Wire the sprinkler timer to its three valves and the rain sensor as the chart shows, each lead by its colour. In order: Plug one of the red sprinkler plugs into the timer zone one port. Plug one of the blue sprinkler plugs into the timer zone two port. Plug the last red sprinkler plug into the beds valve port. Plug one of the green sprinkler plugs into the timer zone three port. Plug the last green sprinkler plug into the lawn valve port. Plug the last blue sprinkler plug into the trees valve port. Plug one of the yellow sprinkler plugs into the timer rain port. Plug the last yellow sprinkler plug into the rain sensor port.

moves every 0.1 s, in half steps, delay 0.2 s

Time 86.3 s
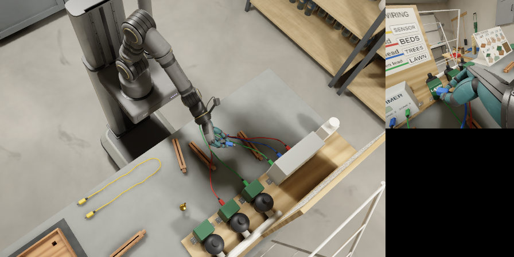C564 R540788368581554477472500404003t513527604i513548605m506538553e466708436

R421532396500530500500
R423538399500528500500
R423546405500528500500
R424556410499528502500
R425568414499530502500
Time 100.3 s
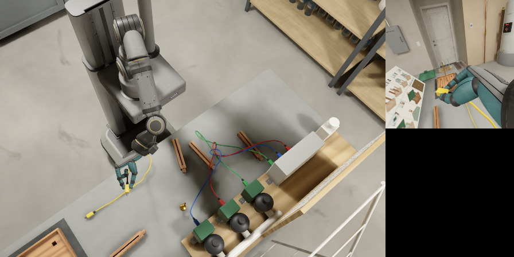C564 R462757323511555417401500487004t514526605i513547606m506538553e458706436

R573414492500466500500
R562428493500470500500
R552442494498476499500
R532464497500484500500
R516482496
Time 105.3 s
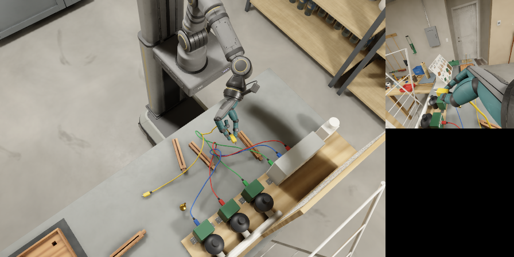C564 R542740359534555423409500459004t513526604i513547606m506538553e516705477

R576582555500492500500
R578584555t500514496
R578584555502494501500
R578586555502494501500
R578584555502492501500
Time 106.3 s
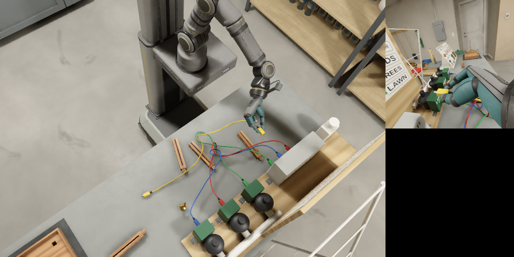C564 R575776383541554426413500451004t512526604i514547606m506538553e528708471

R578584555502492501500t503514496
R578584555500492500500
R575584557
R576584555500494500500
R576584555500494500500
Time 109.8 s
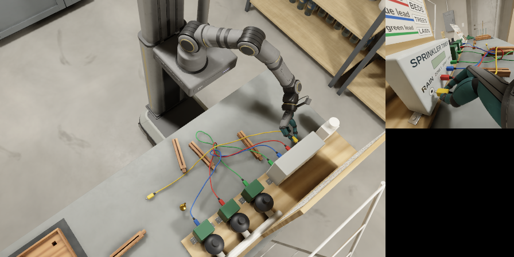C564 R621821394547556432418500443004t513526604i514547606m506538553e565743457

R508498494
R505498495
hold
hold
R506498493500502500500t503516495i503482492
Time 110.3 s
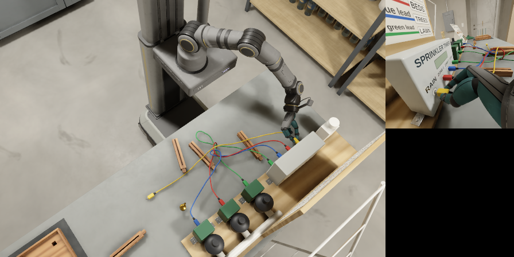C564 R622821394547556432418500443004t513526604i513547606m506538553e565745457

R512498489500506500500t504522492i505476488
R515498485500508500500t504523491i504475487
R516500486500510500500t505523491i504475487
R516500486500508500500
R517502484500508500500
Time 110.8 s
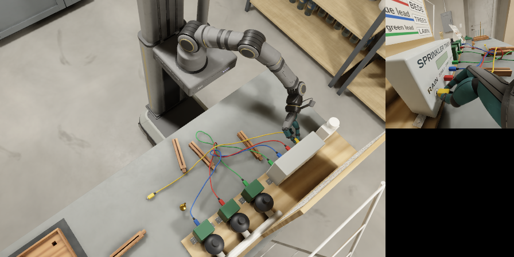C564 R623821393544556430415500447003t511527604i514547606m506538553e566747457

hold
hold
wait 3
R504500493
R499500498
R495498503t508521492
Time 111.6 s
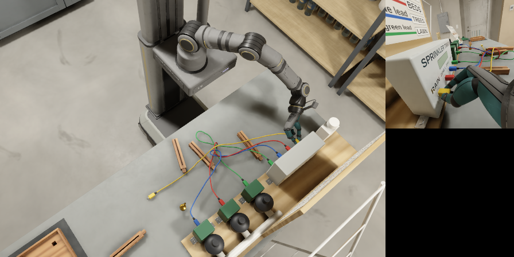C564 R624821392541556428413499450002t511528603i513548606m506538553e567750456

R493498504
R493498504
hold
hold
Rt505524491
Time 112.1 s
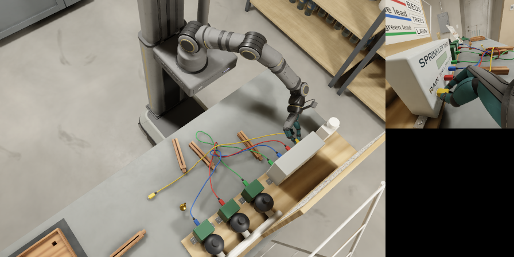C564 R623821392541556428414499450004t513526604i513547606m506538553e567748457

hold
Rt504518494i504481492
R498496499t501506498i501493498
R501496498t500499500i500501500
Rt500499500i500501500
R498494499t501498500i500501500
R488482511t501498500i500502500
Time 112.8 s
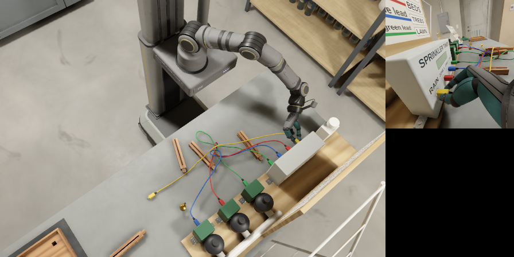C564 R623821392541556428414499450007t513524604i513549606m506538553e567748457

R479466523t500495500i499506499m500500501
R466450540t500491500i500513499m500501503
R459442549t500493500i500511499m500499504
R454442553t500498500i500507500m500498506
R456450552m499498506
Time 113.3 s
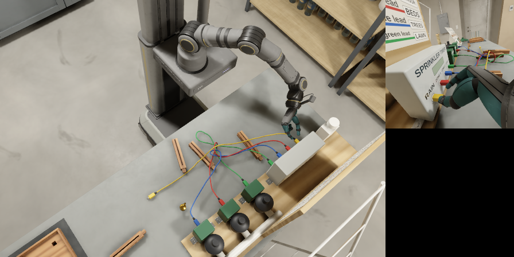C564 R619814398542556428414500450020t513517604i513559605m506538556e563739459

R460460545
R469470537
R479482521t499500500
Rm500501501
hold
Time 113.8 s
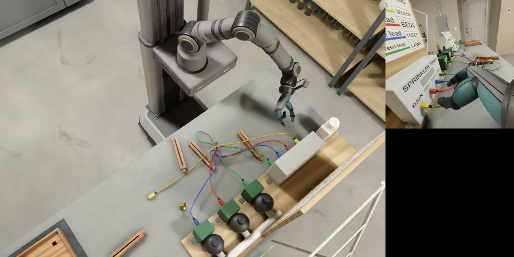C564 R611805408542556428414500450019t513517604i513562606m505536561e557728463

hold
B500499500
B500491500
B500476500
B500459500
R493498494501500498500 B499447500
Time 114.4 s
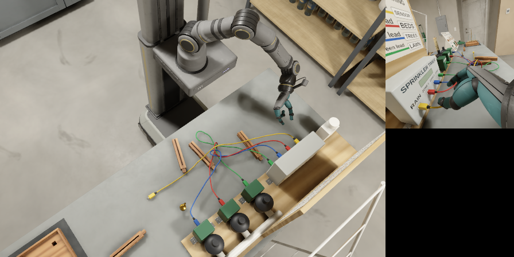C564 R610805407541556428413499450020t513517604i513562606m505537562e554728461

B499443500
B499447500
B500458500
B500473500
hold
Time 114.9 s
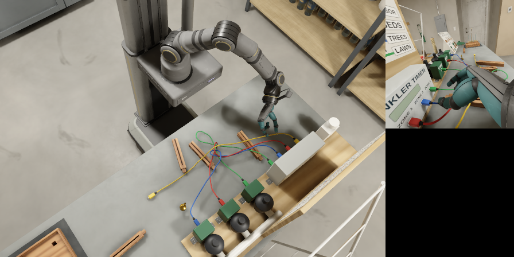C564 R589805391542556428413500450020t513517604i513562606m505537562e535728445

hold
hold
R474502488500510500500 B500499500
R445504474500522500500
R415506461500536500500
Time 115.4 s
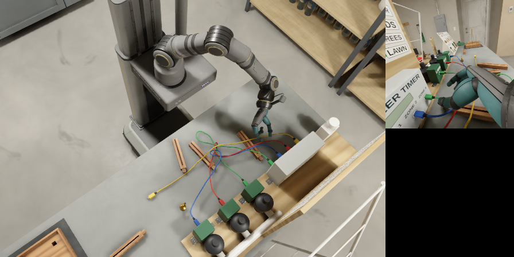C564 R586805388542556428413500450020t513517604i513562606m505537562e532728443

R402506456500542500500
R395508453500546500500
R390508450500546500500
R390508450500548500500
R390508450500548500500
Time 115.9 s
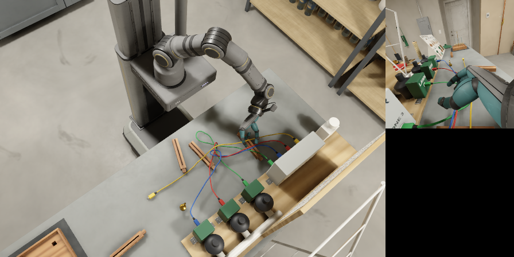C564 R567807380521556420403500475020t513517604i513562606m505537562e529727439

R388510449500548500500
R384510446500546500500
R382512446500546500500
R380512445499544502500
R380514445499544502500
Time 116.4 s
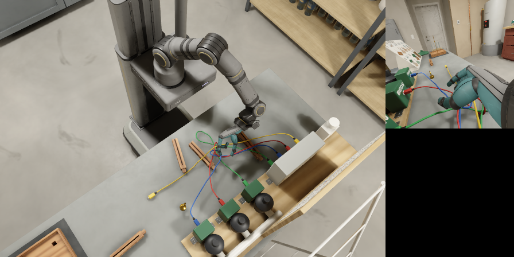C564 R541809369492555417401500510020t513517604i513562606m505537562e525728432

R380514445499542502500
R380516445500542500500
R382516446498540499500
R382516446498538499500
R383516444500538500500
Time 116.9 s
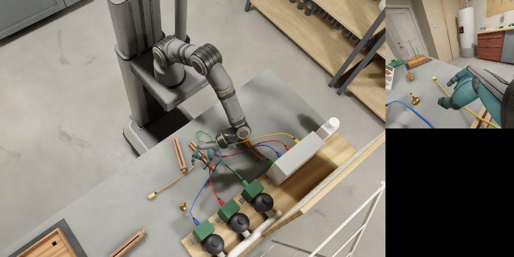C564 R514812357465555424409500542020t513517604i513562606m505537562e520732422

R388524447500538500500
R398530450500540500500
R424542460500538500500
R451548469500534500500
R476548483500526500500
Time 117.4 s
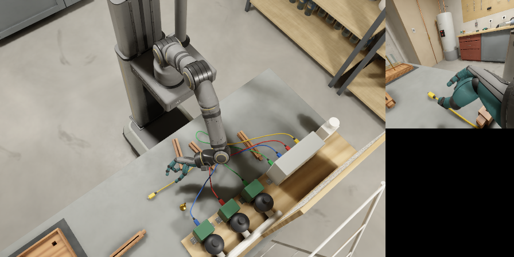C564 R489817347444555437425500567020t513517604i513562606m505537562e513743411

R488538490500518500500
R495524495500510500500
R499512498
R500504500498502499500
R500500500
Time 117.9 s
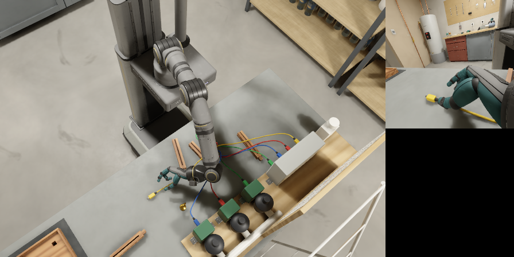C564 R484826344434555448438500578020t513517604i513562606m505537562e512754406

hold
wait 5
R502500501
hold
hold
R483512487
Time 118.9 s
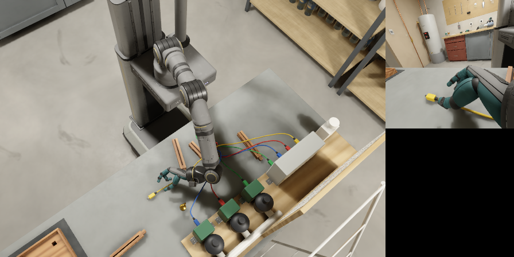C564 R484826344434554448438500578020t513517604i513562606m505537562e512755406

R465522471500502500500
R456530465
R462530466t500503500i500496500
R470528475t500505500i500494500
R476526481500500500500i500494500
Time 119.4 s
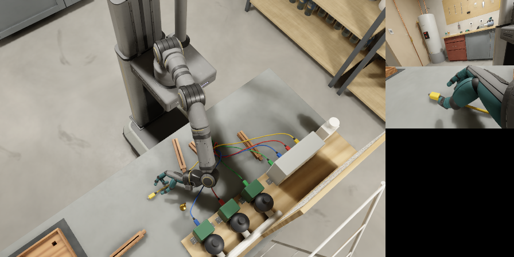C564 R479830339434554449439500579020t513517604i513562606m505537562e509761403

R484516489t500504500i500494500
R493508494t500504500i500494500
Rt500504500i500494500
Rt500504500i500493500
Rt500504500i501493500
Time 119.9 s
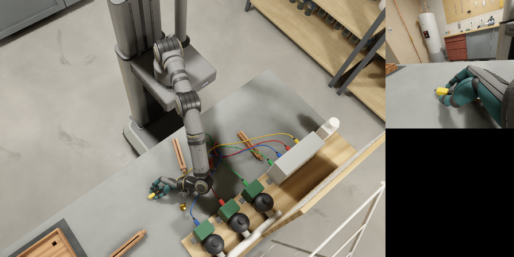C564 R475834336434555449439500579009t513524604i513553606m505537562e507766402

Rt500501500i501496499
Rt500505498i501493497m500500499
R498494499500498500500t501511496i502489495m500500497
R494472498500490500500t501515495i502487495
R492442498500480500500m500500497
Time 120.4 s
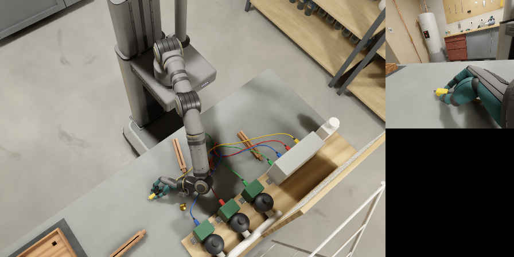C564 R475834336434555449439500579005t513525604i513548605m505537562e507766402

R496414499500468500500t502514496m500500497
R505400504500462500500
R519396514500458500500m500500497
R531400521500458500500
R542404527500458500500
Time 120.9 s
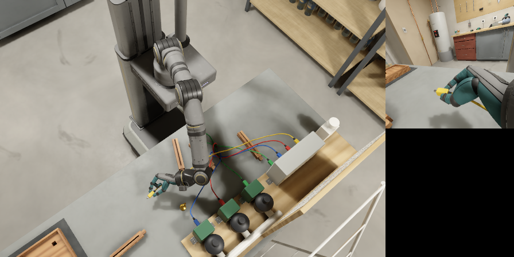C564 R475819336445554437425500566004t513526604i513548606m505537557e508743409

R546406528502458501500m500500498
R546408528502458501500
R546408528502458501500
R546408528500458500500m500500498
R547406526500456500500
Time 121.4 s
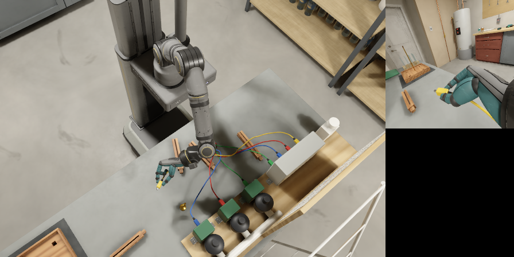C564 R485799341468555423407500538004t513526604i513548606m505537555e506721425

R547406526500456500500
R547406526500456500500
R547408526500458500500
R545406525500458500500
R545408523500458500500
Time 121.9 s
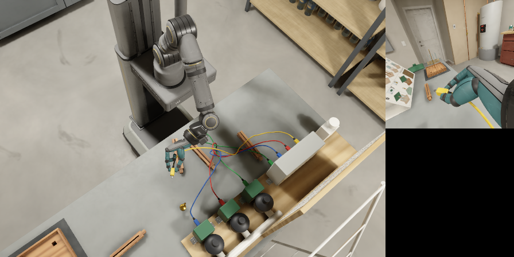C564 R496778347495555416400500506004t513527604i513548606m505538553e497708445

R545408523500458500500
R546412521500458500500
R542418520500462500500
R535430516500468500500
R527444514500474500500
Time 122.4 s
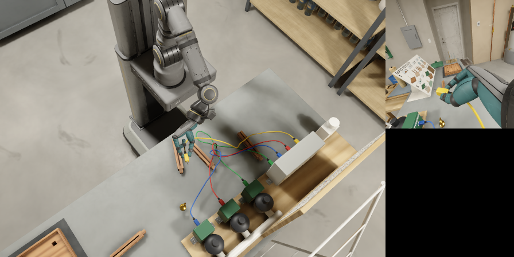C564 R507758352521555419403500474004t513527604i513548606m505538553e487705463

R517466507500484500500
hold
hold
hold
hold
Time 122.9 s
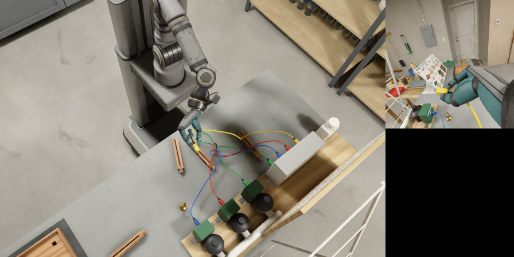C564 R512749355533555423408500461004t513527604i513548606m505538553e484705468

hold
hold
hold
R499502496
hold
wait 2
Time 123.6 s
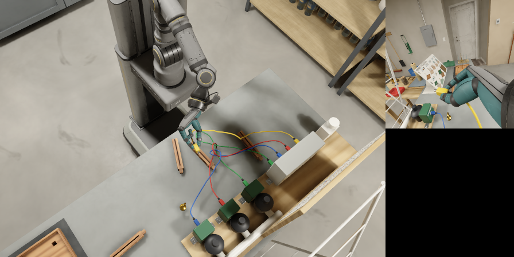C564 R512749354533555423408500461004t513527604i513548606m505538553e484705468

hold
B500502500
B500509500
B500518500
B500528500
B500537500
